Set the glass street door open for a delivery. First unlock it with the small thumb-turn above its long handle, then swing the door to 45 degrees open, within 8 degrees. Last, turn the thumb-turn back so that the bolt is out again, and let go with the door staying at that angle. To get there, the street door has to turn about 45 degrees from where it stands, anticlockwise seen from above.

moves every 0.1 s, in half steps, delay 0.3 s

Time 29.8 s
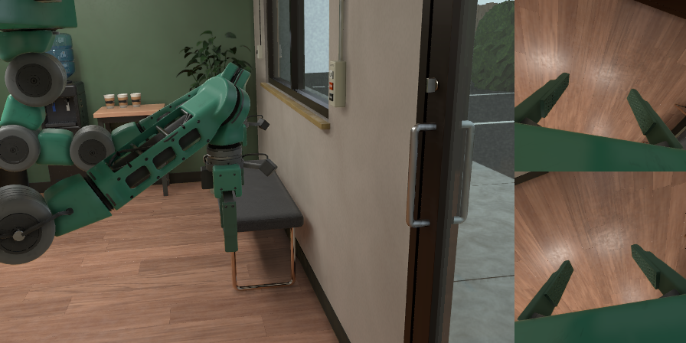C516 R483594464500600500513500401104e407566422 L484594561500600500513500401104e399564537

hold
B499501497
B497503490
B494507480
B491511469
B488515459
B486518451
B484520442
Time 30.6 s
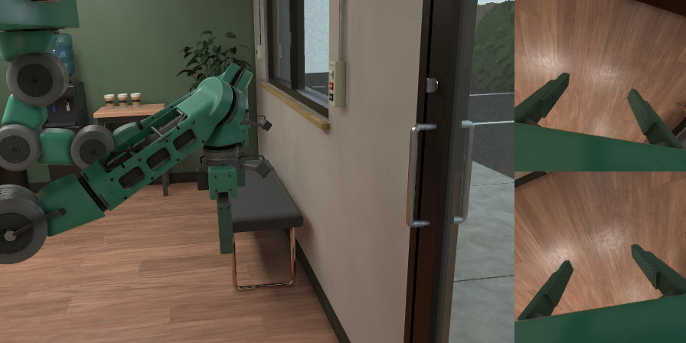C516 R480594461500600500508500400104e401566423 L486594558500600500508500400104e400564538

B482522436
B480525430
B479527426
B478528423
B478529420
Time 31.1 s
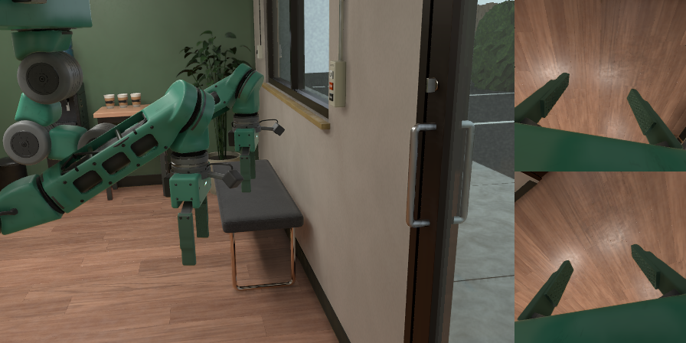C516 R465594450500600500485500401104e380566431 L493594543500600500485500401104e404564543

B478529419
B478528421
B479527424
B480526428
B481525432
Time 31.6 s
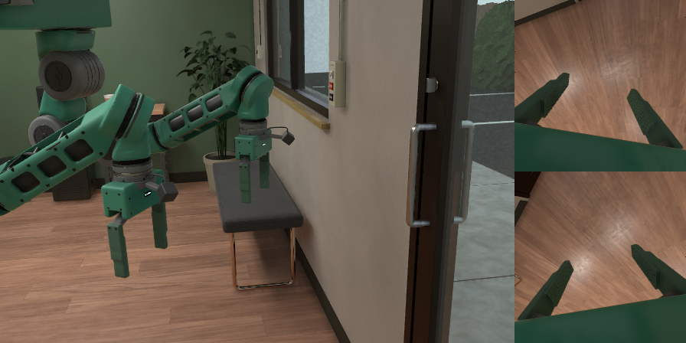C516 R442594441500600500457500410104e355567448 L496594523500600500456500410104e412564549

B483522438
B485519446
B487516454
B489513464
B492509473
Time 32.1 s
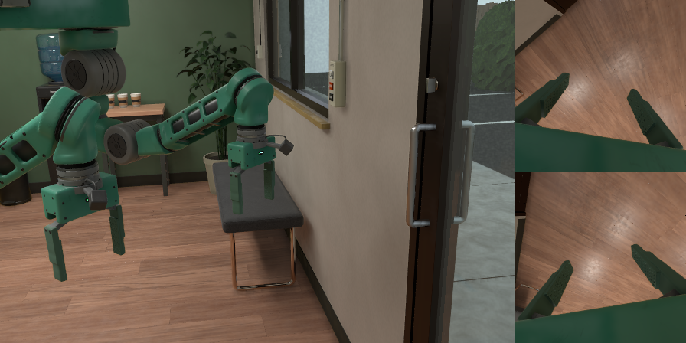C516 R423594440500600500436500423104e340567468 L494594505500600500436500423104e419564551

B495505484
B498502493
hold
hold
hold
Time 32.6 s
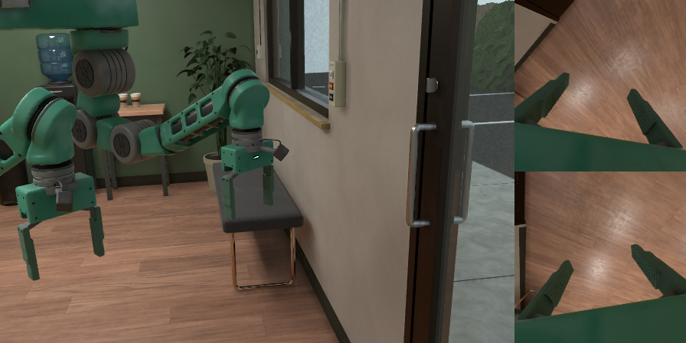C516 R415594440500600500429500429104e335566476 L493594499500600500429500429104e422564552

hold
R504496495492492500460 L509498505501504496460
R506492485481482501460 L521494508505510491460
R514486475468468501460e501500502 L533488514508516486460e508508494
R518478466456456502500 L544484519512520481500
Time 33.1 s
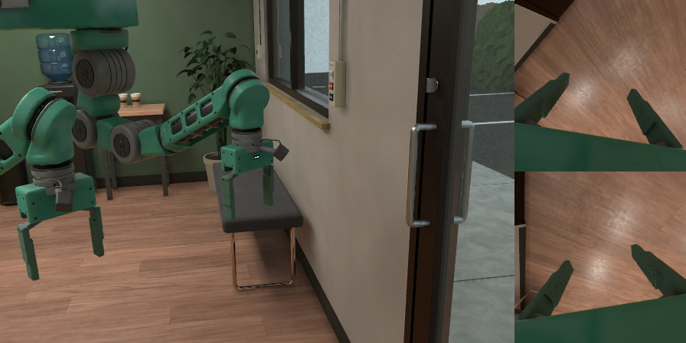C516 R415594440500600499430499429104e335566476 L493594499500600500429500430104e422564552

R527468458441442503460 L559480526518526476460
R535458452429432506460 L570472531523534473460
R542452450426432511460 L574470532524536474460
R545448453423432515460 L573468534527536473460
R548444458422432517460 L573466534529534473460
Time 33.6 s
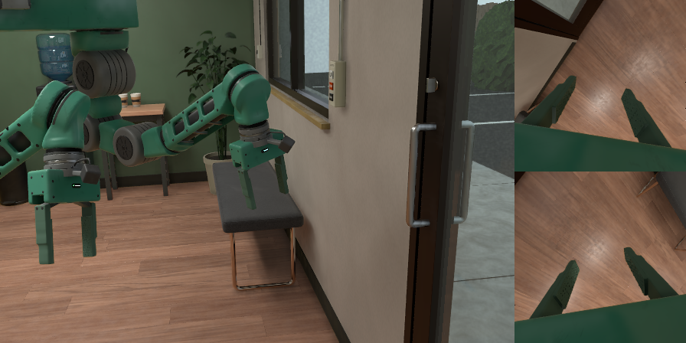C516 R421588431506592461463465414075e335569478 L505590504518598509419520446076e424565550

R548444464422434517500 L569464533530534476500
R551442469422438518500 L568462533532534478500
R550442477420440518500 L568462533533532481500
R549442483420442518500 L568458531533532481500
R547444489417446519500 L566458530535532481500
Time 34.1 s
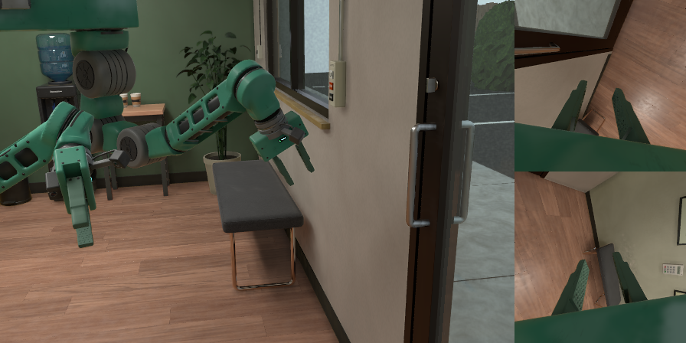C516 R433573420535549420519413455037e326577482 L525580513545586523415549483039e426566549

R543444496415448519500 L564458529537530482500
R539446503416450517500 L564458529537528482500
R533448510415454512500 L560460528536528484500
R526450516414458508500 L561458526536528486500
R519454520413462504500 L561456526537526486500
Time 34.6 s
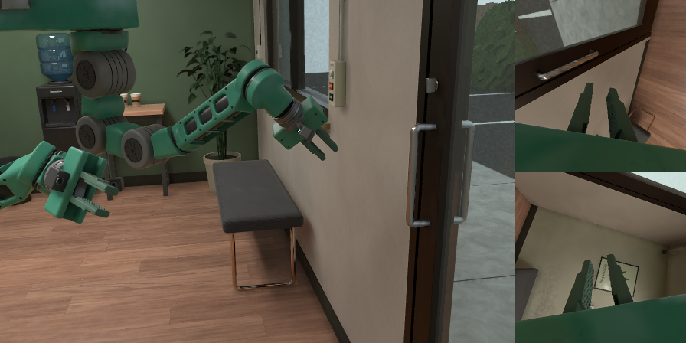C516 R447556417574495433538421548024e312583485 L544568522568565533427562529024e429567548

R514456523411464499500 L559454526540526485500
R509462528408466494500 L559456526540526485500
R504462530407470489500 L560456524538524484500
R497466532406472487500 L558456523538524484500
R492470535405472484500 L556456523540524485500
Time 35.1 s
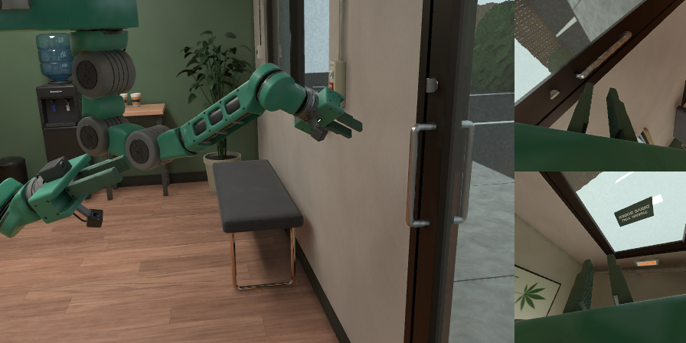C516 R452543424590461483513488598024e316586484 L561556529584543533447552567024e432568550

R488476534403472482500 L554454522540522485500
R484478533404470480500 L554454520540522485500
R483482530404470480500 L553456520540522485500
R479486527406470480500 L550456521540520485500
R481490522418474482500 L545462517534516485500
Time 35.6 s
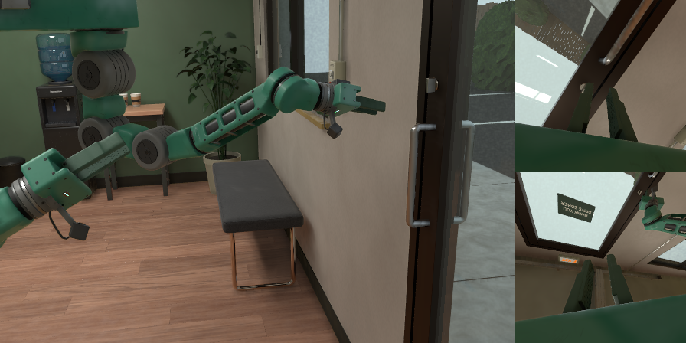C516 R450536435581461544494569572024e333587469 L576544535595520525470529591024e436568552

R485492516434478485500 L536470513527512487500
R488498511449482489500 L524480511521510492500
R492500506464488494500 L515484506514506494500
R495500503482494497500 L507492504507504496500
R498498501492498498500 L504498501
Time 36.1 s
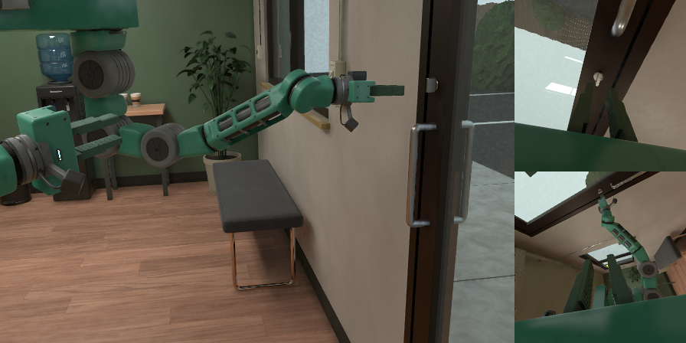C516 R446534440563494577498600509024e347578453 L587535539599502515485503599024e440567555

hold
R500500500
hold
hold
L516500501
L536500504
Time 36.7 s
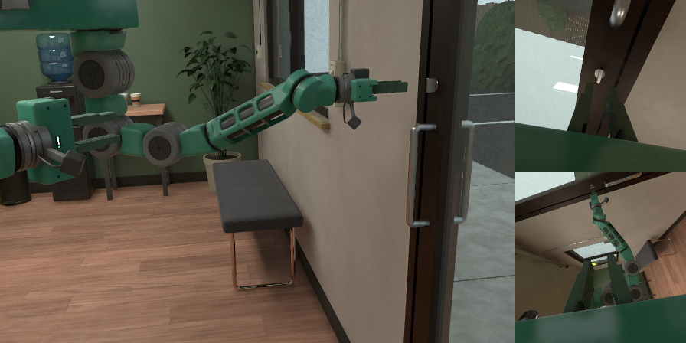C516 R445534441561500579500600500024e348576452 L588534540599500513487500599024e440567555

L554498508
L562498510
L556500508
L544500505500500500476
L532502503
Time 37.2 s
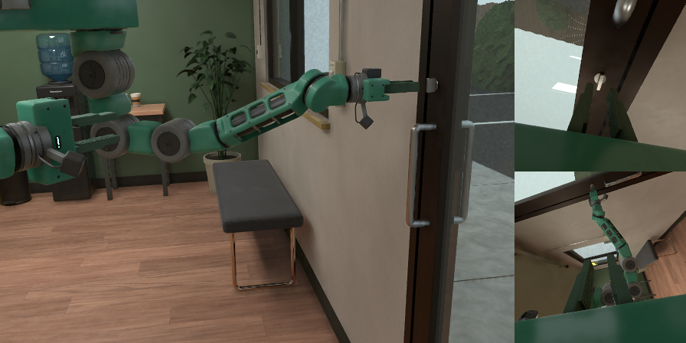C516 R445534441561500579500600500024e348576452 L599534541599500513487500599024e449563555

L522500502
hold
L502500501
hold
hold
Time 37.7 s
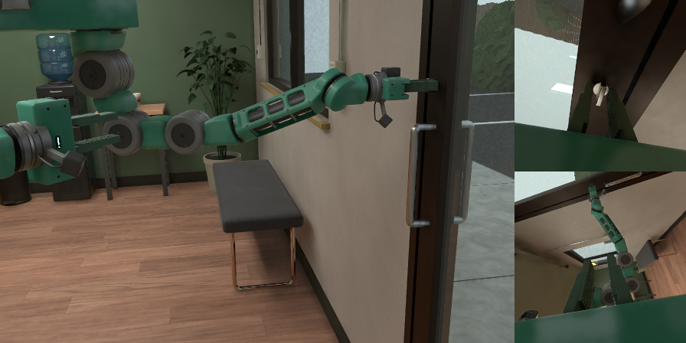C516 R445534441561500579500600500024e348576452 L607534542599500513487500599024e455559554

hold
hold
hold
hold
hold
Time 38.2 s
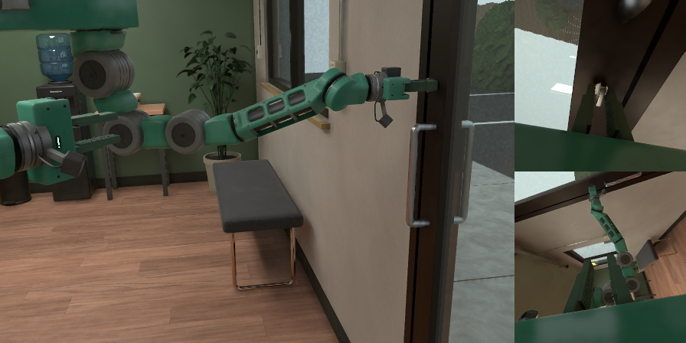C516 R445534441561500579500600500024e348576452 L607534542599500513487500599010e455559554

L500500500522500502500
L500500500548500506500
L500500500574500511500
L500500500594500513500
L500500500602500516500
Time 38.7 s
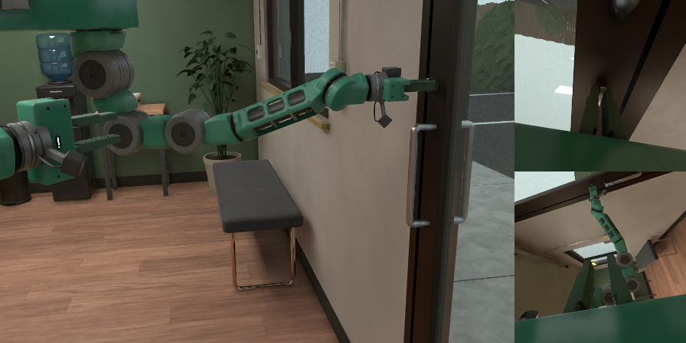C516 R445534441561500579500600500024e348576452 L607534542599500513487488598008e455559554

L500500500602500516500
L500500500604500514500
L500500500600500515500e496480501
L500500500584500512500e498492499
L500500500560500507500
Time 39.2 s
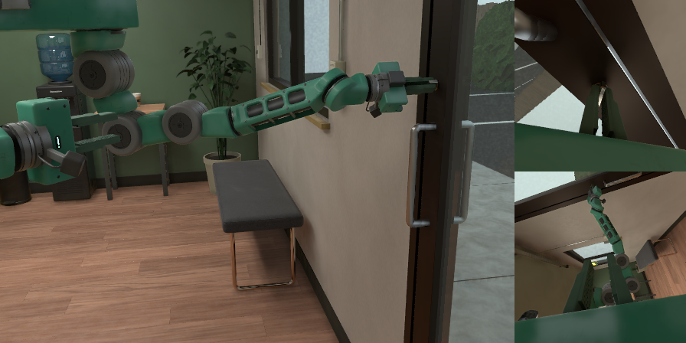C516 R445534441561500579500600500024e348576452 L607534542599500513494410544008e454552554

L500500500532500503500
hold
L500498500504500501500
hold
hold
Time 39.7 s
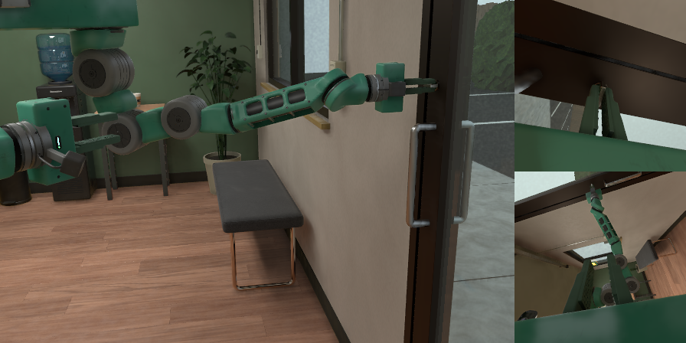C516 R445534441561500579500600500024e348576452 L607534542599500513500400500008e453550554

hold
hold
L500498500504500499510
L500498500504500501508
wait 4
L492504500502500501500
L476506497506500500500
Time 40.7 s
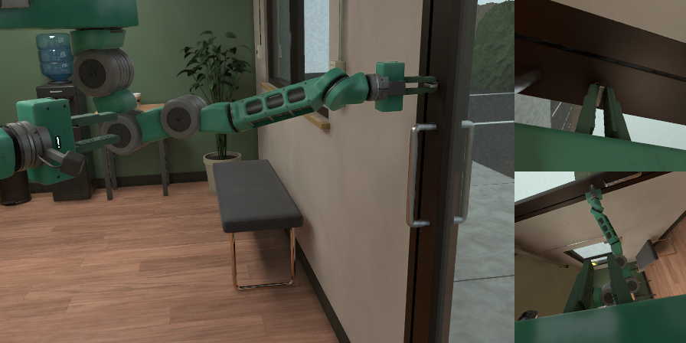C516 R445534441561500579500600500024e348576452 L607533542599500513500400499017e453550554

L456518493516500503523e458524502
L436534491532500505500e440534505
Re500500500 L434560491550502508500e435548508
L440588491567502512500
L456606493578502513500
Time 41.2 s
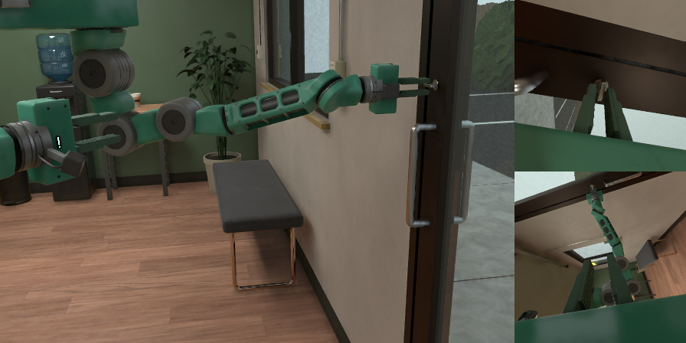C516 R445534441561500579500600500024e348576452 L600536541599500513501401489016e445554555

L472616496580502513500
L488618497578502513500
L500620500577502514500
L510620501579502515500
L520620504580502513500
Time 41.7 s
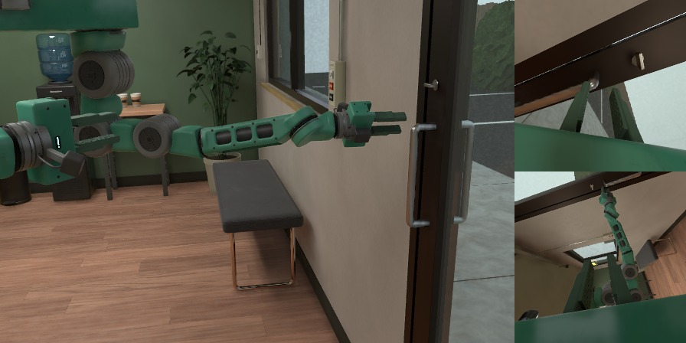C516 R445534441561500579500600500024e348576452 L588562539599503512510429431041e434564557

L532616505567502512500
L542612506550502508500
L548594506530502505500
L548576508512500501500
L544550507502500501460
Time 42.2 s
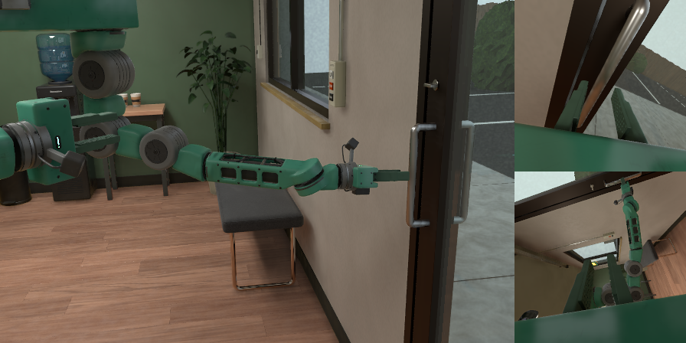C516 R445534441561500579500600500024e348576452 L593595540599505513513491401041e442572556

L534532506
L522514504
hold
L502502501
hold
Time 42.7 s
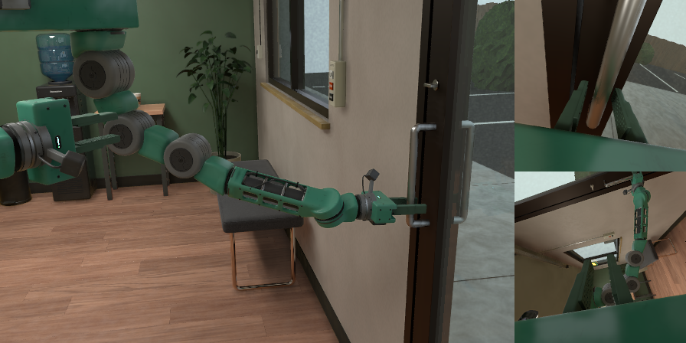C516 R445534441561500579500600500024e348576452 L604610542599505513513501401041e455575554

hold
hold
hold
hold
L494498498
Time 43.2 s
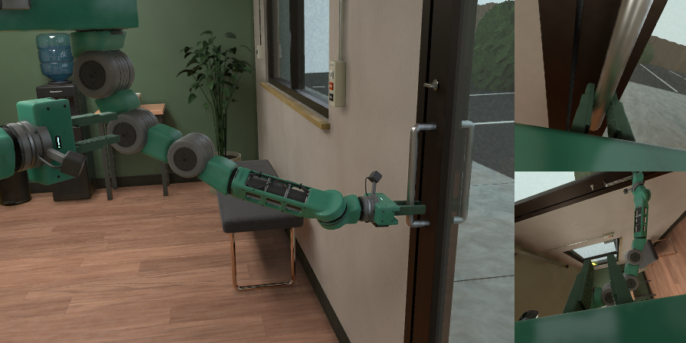C516 R445534441561500579500600500024e348576452 L605611542599506513513500401020e455574554

L486498498500498500500
L472498496500496500500
L455498491500494500500
L437498488500494500500
L424498482500496500500
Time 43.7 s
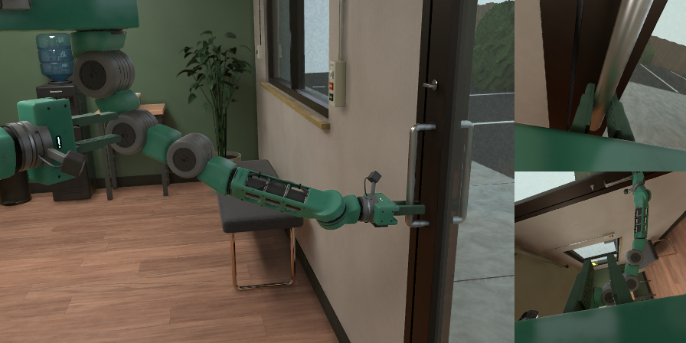C516 R446534441561500579500600500024e348576452 L603611542599506513513500401019e453575554

L415498477501498498500
L409498471501500498500
L401498467501502498500
L401498462501502498500
L401498460501502498500
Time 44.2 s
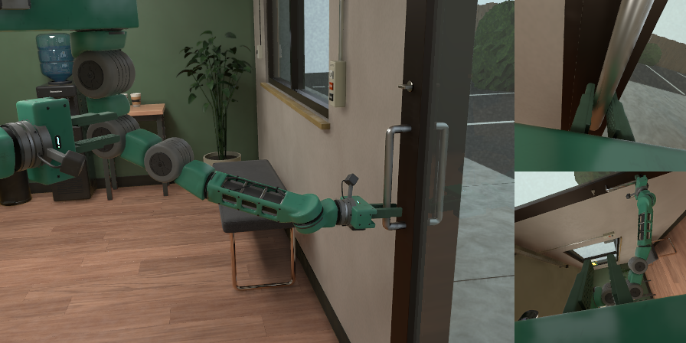C516 R445534441561500579500600500024e348576452 L583611538598507520520500402020e434578555

L402498456501502498500
L405498455501502498500
L405498453501502498500
L407498449501502498500
L407498447501502498500
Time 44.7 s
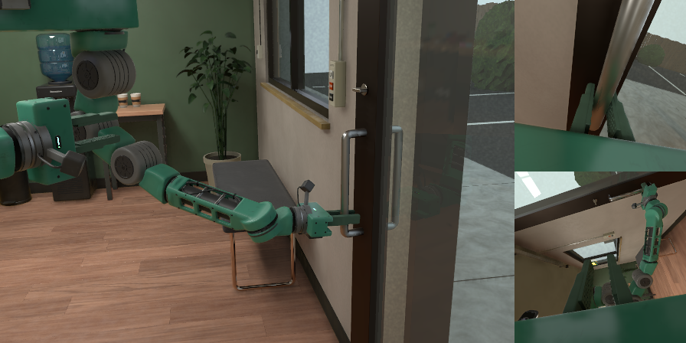C516 R445534441561500579500600500024e348576452 L555611528597507524524500403020e414579559

L410498444501502498500
L411498442501502498500
L412498438501502498500
L412498437
L414498433500502500500
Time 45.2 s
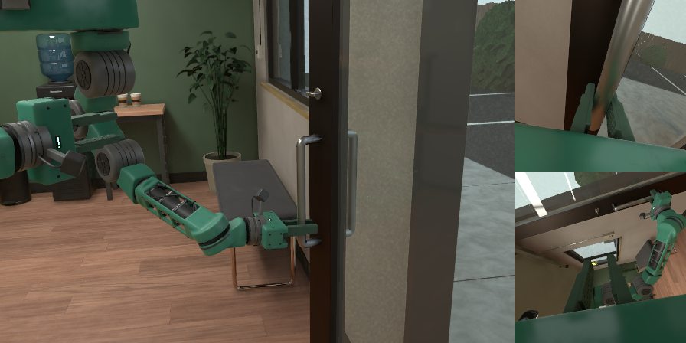C516 R445534441561500579500600500024e348576452 L528611514596506527527500404020e405579563

L416498431
L417498428500502500500
L418498426
L417498421500504500500
L418498417500504500500
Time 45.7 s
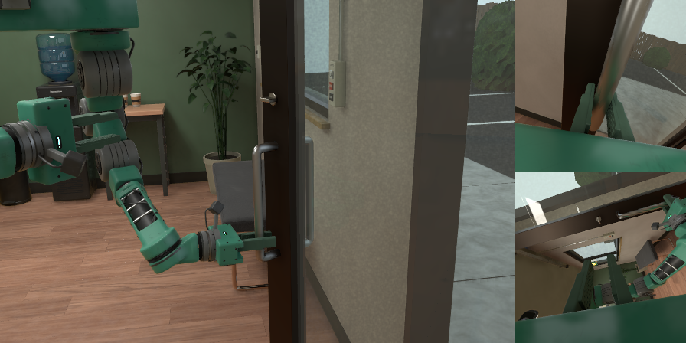C516 R445534441561500579500600500024e348576452 L506611499595506530530500405020e405579560

L421498416500502500500
L423498415
L424500411499504502500
L427500409499502502500
L434500414
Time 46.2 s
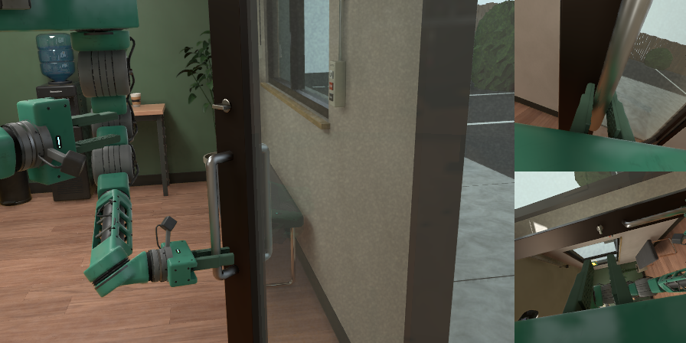C516 R445534441561500579500600500024e348576452 L482611478594505534535500406020e406578542

L446500423499504502500
L463500443
L477500464
L489500480500506500500
L497498491500504500500
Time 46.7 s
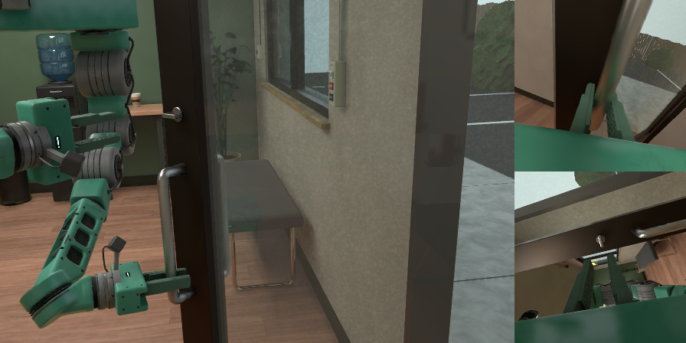C516 R445534441561500579500600500024e348576452 L465611458593506537537500407020e403573523

hold
hold
R513500519
R528500538
R542500556
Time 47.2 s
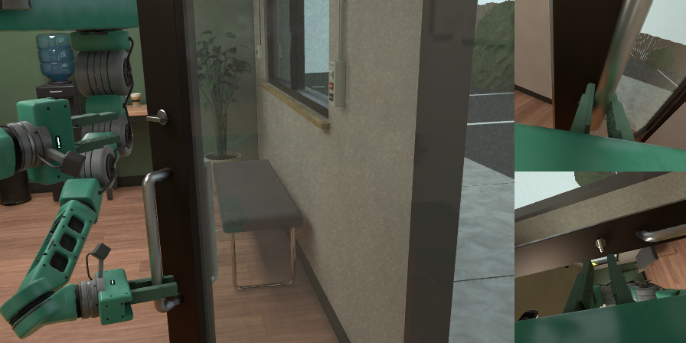C516 R445534441561500579500600500024e348576452 L462611453593506537537500407019e402571517

R548500564
R544500561
R536500548500500500476
R526500533
R517500522
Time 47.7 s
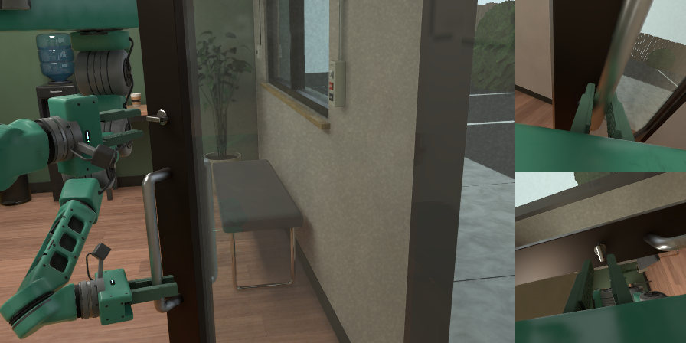C516 R455534454561500580500600500024e351577457 L462611453593506537537500407019e402571517

R509498511
hold
hold
L499498496
hold
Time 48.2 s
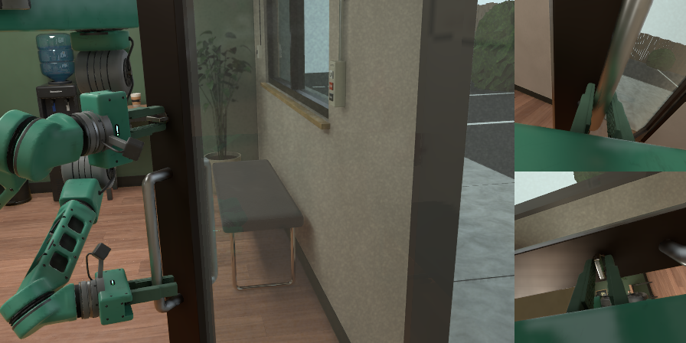C516 R460534460561500580500600500010e353577459 L462611453593506537537500407019e402571517

hold
hold
hold
R501498496
hold
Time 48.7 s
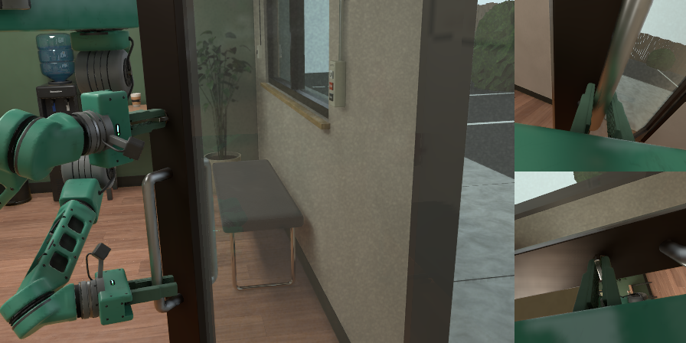C516 R460534460561500580500600500008e353577459 L462611453593506537537500407019e402571517

hold
R501498496486500483500
R501498496470500462500
R501498496454500438500
R501498496441500424500
